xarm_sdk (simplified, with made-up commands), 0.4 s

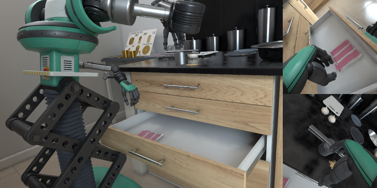R 514 -177 921, -5 1 -100, 100 2 -5, 90, tips 15 -6 124, 21 100 125, 4 99 125, -13 100 121, -28 100 105. L 379 50 621, -2 -1 -100, -1 100 -1, 24, tips 15 -27 124, 21 -66 125, 4 -67 125, -13 -67 121, -28 -69 109. Base. Camera -386 -826 955, 68 69 -24, 69 -72 -11
right.set_servo_cartesian([514.3, -177.3, 920.8, -177.2, -0.8, 91.3])
right.set_gripper_position(799)
right.move_thumb(14.9, -5.9, 124.1)
right.move_index(20.7, 99.6, 125.2)
right.move_middle(3.9, 99.0, 125.5)
right.move_ring(-12.5, 99.6, 121.2)
right.move_little(-27.7, 99.6, 104.8)
left.set_servo_cartesian([379.2, 50.1, 620.9, -179.4, -1.0, -179.5])
left.set_gripper_position(214)
left.move_thumb(15.0, -27.2, 124.1)
left.move_index(21.1, -66.3, 125.4)
left.move_middle(4.4, -66.6, 125.1)
left.move_ring(-12.8, -66.5, 121.2)
left.move_little(-27.7, -69.2, 109.3)
base.move(0.0, 0.0, 0.0)

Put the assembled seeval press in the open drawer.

right.set_servo_cartesian([589.7, -176.4, 928.8, -179.8, -0.3, 85.4])
right.set_gripper_position(796)
right.move_thumb(15.0, -5.8, 124.2)
right.move_middle(3.9, 99.2, 125.5)
right.move_ring(-12.5, 99.1, 122.0)
right.move_little(-27.9, 99.7, 104.7)
left.move_thumb(14.9, -26.5, 124.0)
left.move_index(21.0, -66.7, 125.5)
left.move_middle(4.4, -66.2, 125.0)
left.move_ring(-12.8, -66.2, 121.6)
base.move(0.1, 0.0, 0.0)
